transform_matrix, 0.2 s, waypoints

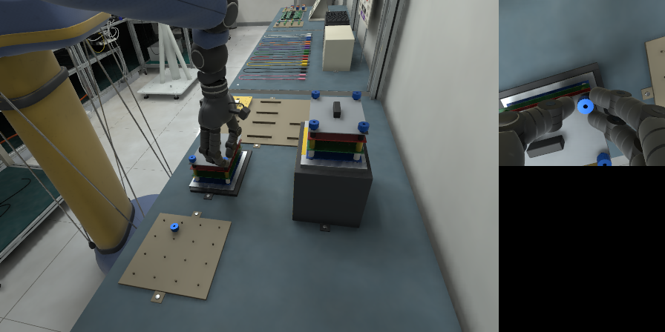R 532 -433 108, 0 0 -100, -62 -79 0, 16, tips 0 -20 176, 15 18 178, -15 18 178. Base. Camera 570 -1029 538, 3 78 -62, 99 -10 -7
matrix: 0.786 -0.619 -0.004 0.532 -0.619 -0.786 0.003 -0.433 -0.005 0.001 -1.000 0.108; gripper: 0.016; thumb: 0.000 -0.020 0.176; index: 0.015 0.018 0.178; middle: -0.015 0.018 0.178
base: 0.000 0.000 0.000

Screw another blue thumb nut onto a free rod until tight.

matrix: 0.969 -0.246 -0.006 0.530 -0.245 -0.969 0.002 -0.432 -0.006 0.000 -1.000 0.107
